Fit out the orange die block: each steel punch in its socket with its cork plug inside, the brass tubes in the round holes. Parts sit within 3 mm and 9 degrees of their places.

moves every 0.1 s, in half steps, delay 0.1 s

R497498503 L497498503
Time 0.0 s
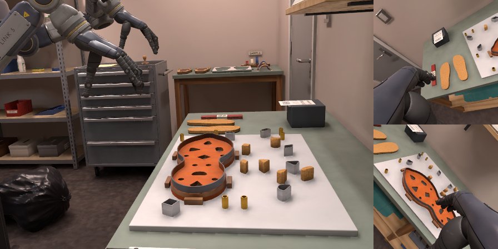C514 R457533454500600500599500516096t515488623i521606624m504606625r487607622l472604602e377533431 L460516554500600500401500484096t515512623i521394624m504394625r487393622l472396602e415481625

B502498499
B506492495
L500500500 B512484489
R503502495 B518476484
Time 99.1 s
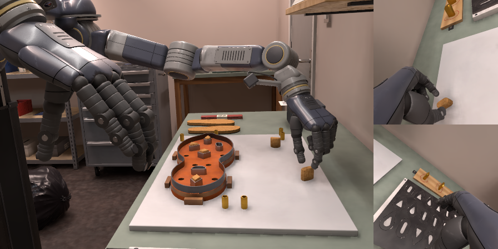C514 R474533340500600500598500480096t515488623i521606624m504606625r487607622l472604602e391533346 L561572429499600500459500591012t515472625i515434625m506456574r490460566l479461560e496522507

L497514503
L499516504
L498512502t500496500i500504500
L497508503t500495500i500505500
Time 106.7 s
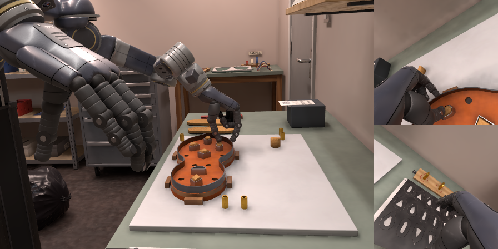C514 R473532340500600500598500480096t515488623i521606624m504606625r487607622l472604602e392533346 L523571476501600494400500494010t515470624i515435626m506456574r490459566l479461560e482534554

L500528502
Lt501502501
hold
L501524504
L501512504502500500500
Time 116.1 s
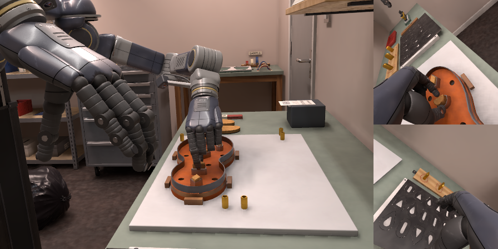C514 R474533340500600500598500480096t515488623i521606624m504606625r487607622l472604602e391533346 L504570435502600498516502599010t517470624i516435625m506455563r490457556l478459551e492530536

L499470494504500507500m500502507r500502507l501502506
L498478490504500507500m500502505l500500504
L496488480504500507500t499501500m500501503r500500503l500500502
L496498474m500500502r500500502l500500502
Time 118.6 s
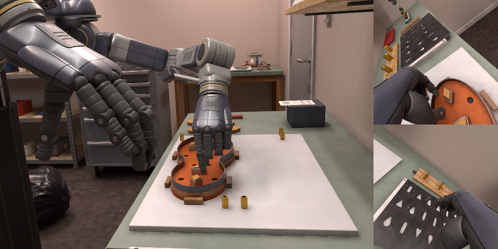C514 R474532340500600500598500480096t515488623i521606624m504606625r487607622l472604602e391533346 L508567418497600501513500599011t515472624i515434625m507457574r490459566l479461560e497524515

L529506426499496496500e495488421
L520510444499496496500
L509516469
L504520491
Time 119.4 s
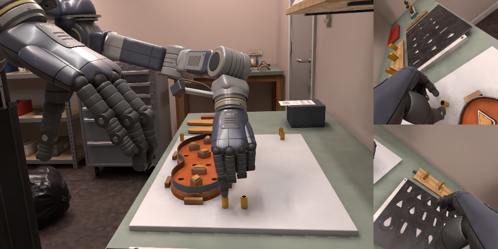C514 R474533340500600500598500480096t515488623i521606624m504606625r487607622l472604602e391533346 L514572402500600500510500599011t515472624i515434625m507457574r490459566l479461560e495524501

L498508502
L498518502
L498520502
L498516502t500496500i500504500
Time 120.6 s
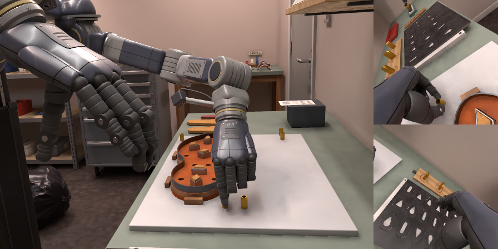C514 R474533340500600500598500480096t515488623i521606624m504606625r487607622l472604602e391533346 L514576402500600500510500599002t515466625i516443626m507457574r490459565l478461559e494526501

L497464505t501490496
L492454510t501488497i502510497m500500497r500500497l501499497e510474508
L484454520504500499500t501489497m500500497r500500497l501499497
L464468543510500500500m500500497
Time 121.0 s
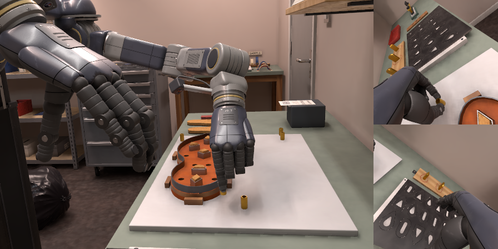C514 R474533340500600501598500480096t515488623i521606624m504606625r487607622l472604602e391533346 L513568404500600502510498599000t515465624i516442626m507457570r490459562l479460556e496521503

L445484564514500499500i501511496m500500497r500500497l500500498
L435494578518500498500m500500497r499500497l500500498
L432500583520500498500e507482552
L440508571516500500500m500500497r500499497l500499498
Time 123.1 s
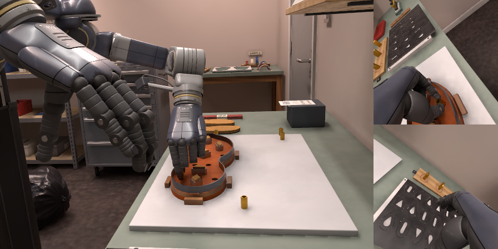C514 R474533340500600501598500480096t515488623i521606624m504606625r487607622l472604602e391533346 L494574428498600502510498599001t515465624i516443625m507454563r490457556l478458551e495527529

L500502508484500500500
hold
hold
hold
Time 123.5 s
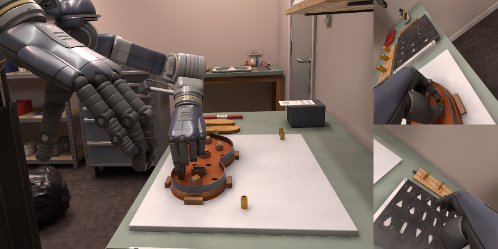C514 R474533340500600500598500480096t515488623i521606624m504606625r487607622l472604602e391533346 L494574428499600497510503599001t515465624i516443625m507454563r490457556l478458551e493531532

L498500502
L498502502t501492498i501508498
L498504502t500497499i500503499
Lt500501500i500499500
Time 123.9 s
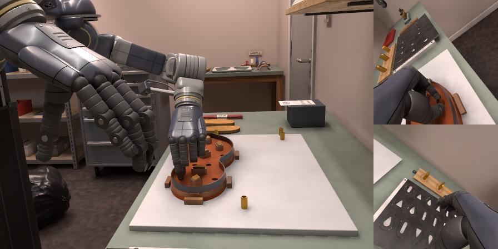C514 R474533340500600500598500480096t515488623i521606624m504606625r487607622l472604602e391533346 L494575428498600497510503599002t515465624i516442626m507454562r490457556l478458551e493531532

Lt500502500i500498500
L498496502t500503500i500497500
L498482502t500504500i499496500
L500466500t500504500i499495500m500501505r500500503l500501502
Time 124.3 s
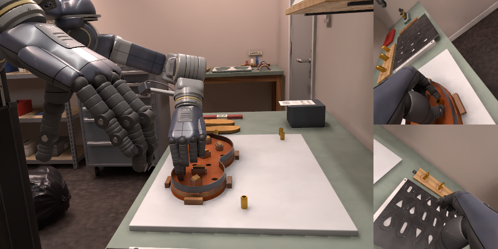C514 R474533340500600500598500480096t515488623i521606624m504606625r487607622l472604602e391533346 L494573428498600497510503599007t515469624i516439626m507454562r490457556l478458551e493530532

L515466484t500502500m500502507r500501504l501502505
L535474465t500502500i500497500m500501504r500502507l500501504
L558486446502500500500m499501506r500501504l500501502e516476435
L575494430m499500505r500500504l500500502e514474415
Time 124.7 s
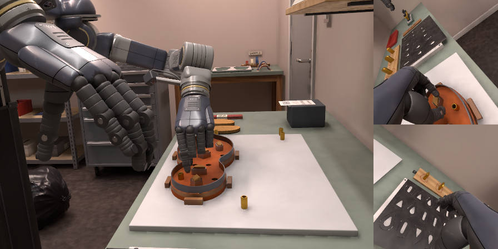C514 R474533340500600500598500480096t515488623i521606624m504606625r487607622l472604602e391533346 L502568421498600498510502599011t515471624i515435626m507456568r490459562l478460555e496526523

L579498423502500498500m499500505r500500502e506478406
L578500427r500500502e498480400
L566504438502498498500m500500502r500500502l501500502
L551510454r500500502
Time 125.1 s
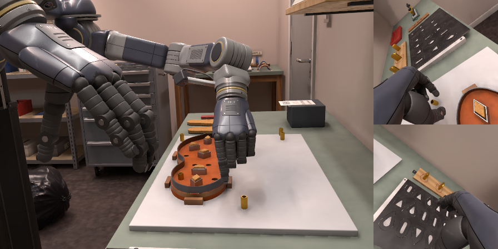C514 R474533340500600500598500480096t515488623i521606624m504606625r487607622l472604602e391533346 L519568405499600500510500599011t515472624i515435626m506457573r490459564l478460557e496521502

L529518475
L510522492r500501501l500500501
L502516502500500498500
hold
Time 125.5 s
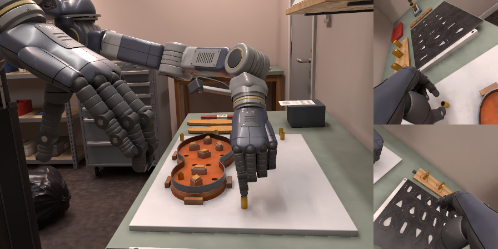C514 R474533340500600500598500480096t515488623i521606624m504606625r487607622l472604602e391533346 L523572401499600500510500599011t515472624i515435626m506457574r490460566l478460559e494522495

L498498502
hold
L498500502
L498508502
L498518502
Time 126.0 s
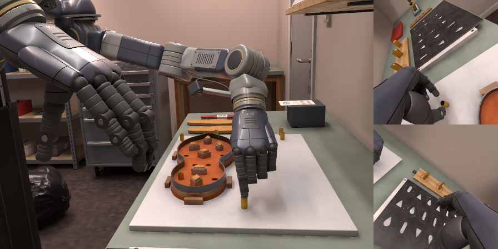C514 R474533340500600500598500480096t515488623i521606624m504606625r487607622l472604602e391533346 L523573401500600500510500600011t515472624i515435626m506457574r490460566l478460559e494522495

L498518502
L497516505t500495500i500506500
L497510503
L498504502t500495500i500507500
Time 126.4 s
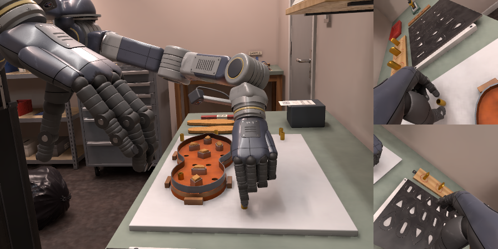C514 R474533340500600500598500480096t515488623i521606624m504606625r487607622l472604602e391533346 L523577401500600500510500600006t515469625i515439626m506457574r490460566l478460559e493524495

L498500502t500495500i501507500
Lt500495500i501507500
Lt501499500i501504499
Lt501494498i501507497m500500499r500500499
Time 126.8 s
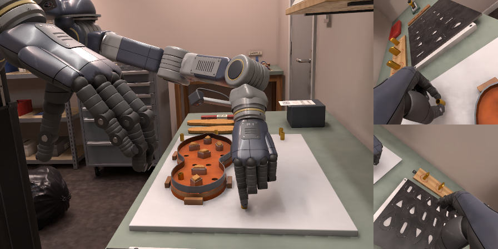C514 R474533340500600500598500480096t515488623i521606624m504606625r487607622l472604602e391533346 L523577401500600500510500600002t515467625i516443627m506457574r490460566l478460559e493524495

L498496502t502490496i502510495m500500497r500500497l501500498
L498484502t501488496
L497468503t501488496i502511496m500500497r500500497l501500497
L495456507500502500500i501511497m500500497r500500497
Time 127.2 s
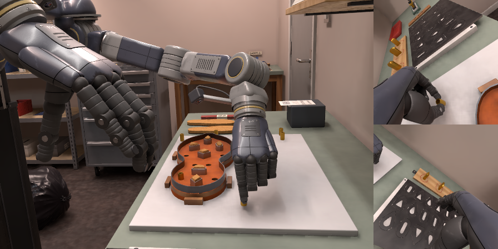C514 R474533340500600501598500480096t515488623i521606624m504606625r487607622l472604602e391533346 L523574401500600500510500600001t515466624i517444625m506456571r490460563l479460557e493523495

L491452516504504499500t501489497m500500497l500500498e510472510
L480464539510510498500m500500497r500500497l500500498e514474526
L469480562514516499500e514484542
L462492578518518498500m500500497r500499497l500499498
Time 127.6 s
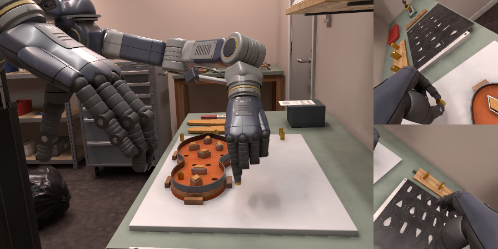C514 R474533340500600501598500480096t515488623i521606624m504606625r487607622l472604602e391533346 L519566409501600506517493598001t515466624i516443626m506456568r490460560l479460554e496518502

L459500581520520496500
L464510569516518497500t502489497m500500497r500499498l500499498
L473518553512514499500
L484522528508506500500m500499497r500499498l500499498
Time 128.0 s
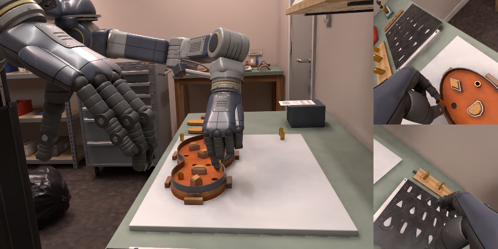C514 R474533340500600500598500480096t515488623i521606624m504606625r487607622l472604602e391533346 L512568424505598518529482594001t515466624i516444626m506456565r490459558l478459552e498519512

L494524510
L497516503
Lr499499499
L498498502
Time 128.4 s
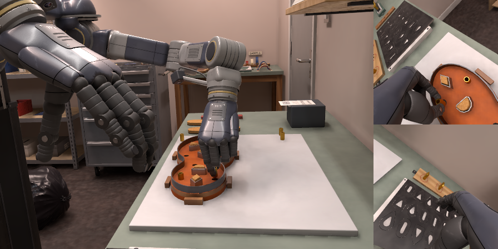C514 R474533340500600501598500480096t515488623i521606624m504606625r487607622l472604602e391533346 L511572425505598519530480593001t515466624i516444626m506455563r490458556l478458551e497520512

hold
L498498502498502500500
L498500502494500501500
L500502502490498502500
L498502502
L498504502
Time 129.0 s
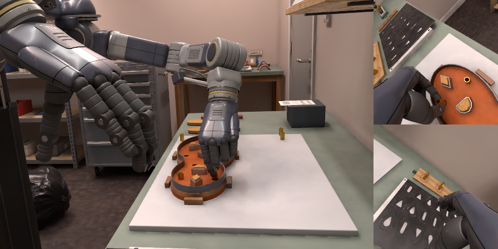C514 R474533340500600501598500480096t515488623i521606624m504606625r487607622l472604602e391533346 L511572425504599515530484594001t515466624i516444626m506455563r490458556l478458551e497522514

L498504500
L498502498498500502500
L498500502491500504500e498508511
L500500508481500506500
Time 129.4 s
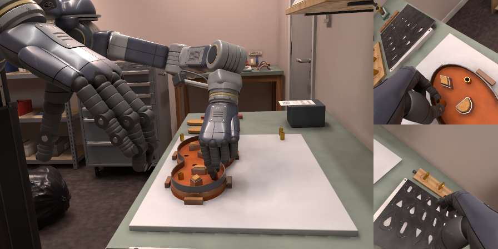C514 R474533340500600501598500480096t515488623i521606624m504606625r487607622l472604602e391533346 L511573424503599514530486594001t515466624i516444626m506455563r490458556l478458551e497524515

L501502512475500508500
L501504512475500508500
L500504508484500503500
L499500504494500501500
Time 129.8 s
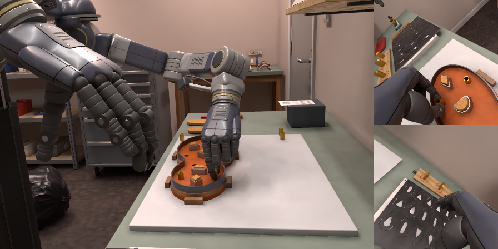C514 R474533340500600500598500480096t515488623i521606624m504606625r487607622l472604602e391533346 L511574426498600497530504595001t515466624i516444626m506455563r490458556l478458551e494531523

hold
hold
L498500502
L498502502t501492498i501508497r500499500
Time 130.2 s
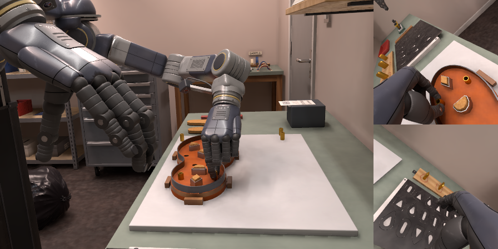C514 R474533340500600501598500480096t515488623i521606624m504606625r487607622l472604602e391533346 L511574426497600495530505595001t515466624i516444626m506455563r490458556l478458551e494531523

L498504502t500497499i500503499
Lt500501500i500499500r500501500
Lt500502500i500498500r500501500
L498496502t500503500i499497500
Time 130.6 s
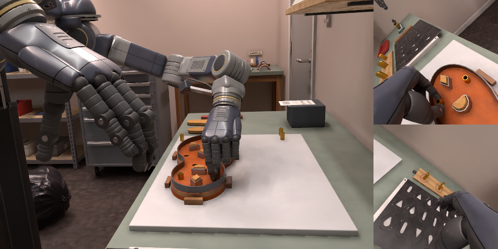C514 R474533340500600500598500480096t515488623i521606624m504606625r487607622l472604602e391533346 L511574426498600496530505595003t515467625i516442626m506455563r490458556l478458551e494531523

L498482502t500504500i499496500
L499466506500498500500t500505500i499493500m500502503r500500503l500502504e507480505
L500466527500488500500t500501500i499495500m500501507r500501503l500501503e503482532
L502474553500474500500m500501505r500501507l501502506
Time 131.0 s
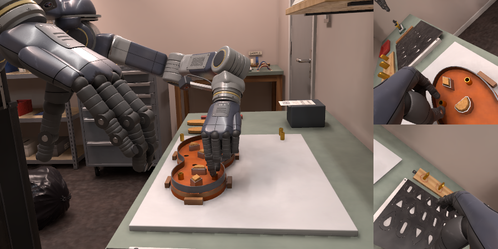C514 R474533340500600501598500480096t515488623i521606624m504606625r487607622l472604602e391533346 L512570426498600496528505596010t514472625i515437626m506456564r490459558l478459553e495528526

L507486585502460500500t501500500i500498500m500500503l501500503
L508494607502448500500i500499499m500500502l500500503
L508498617502440500500t500501500m500500502r500500502l500500502e452506617
L508498619502438500500m500500502r500500502e443502611
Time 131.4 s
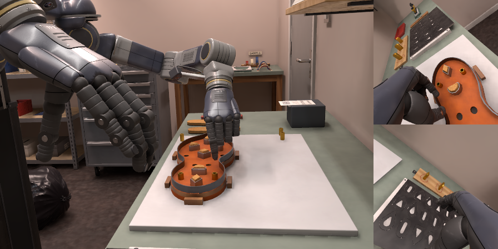C514 R474533340500600501598500480096t515488623i521606624m504606625r487607622l472604602e391533346 L513567446500600496495504600011t515471625i515435626m506457569r490459563l478460557e487530549

L511498621502438502500m500500502r500500502e434504599
L511500621502438502500m500500502r500500502l501500501e426508588
L509500623502438502500m500500502e421508577
L509500623502436502500m500500502e420508565
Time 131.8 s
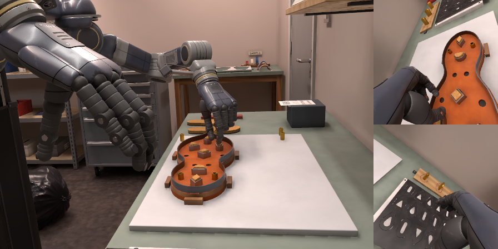C514 R474533340500600501598500480096t515488623i521606624m504606625r487607622l472604602e391533346 L516567473501600497449503586011t515472625i515434625m507457572r490460566l478460559e470532569

L511500623502436502500m500500502l500501501e420508555
L511500621502438502500e424508544
L510500617502440502500e430506534
L510500608503444503500
